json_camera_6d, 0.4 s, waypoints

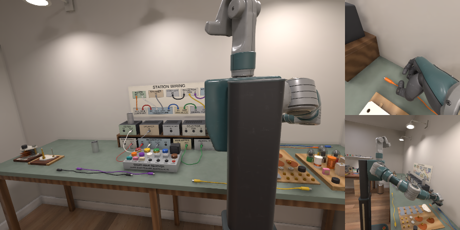R 563 180 1224, -39 90 21, 3 -21 98, 10, tips 17 29 106, 18 64 108, 6 43 74, -10 40 66, -21 39 59. Base. Camera 529, -6 -98 -21
{"arm": {"position": [0.563, 0.180, 1.224], "rotation": [-0.921, -0.386, -0.053, 0.034, -0.215, 0.976], "gripper": 0.010, "thumb": [0.017, 0.029, 0.106], "index": [0.018, 0.064, 0.108], "middle": [0.006, 0.043, 0.074], "ring": [-0.010, 0.040, 0.066], "little": [-0.021, 0.039, 0.059]}, "base": [0.000, 0.000, 0.000]}

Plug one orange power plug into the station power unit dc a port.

{"arm": {"position": [0.530, 0.237, 1.236], "rotation": [-0.924, -0.380, -0.054, 0.032, -0.215, 0.976], "gripper": 0.009, "thumb": [0.018, 0.029, 0.106], "index": [0.018, 0.064, 0.108], "middle": [0.006, 0.044, 0.074], "ring": [-0.010, 0.040, 0.066], "little": [-0.021, 0.039, 0.059]}, "base": [0.000, 0.000, 0.000]}
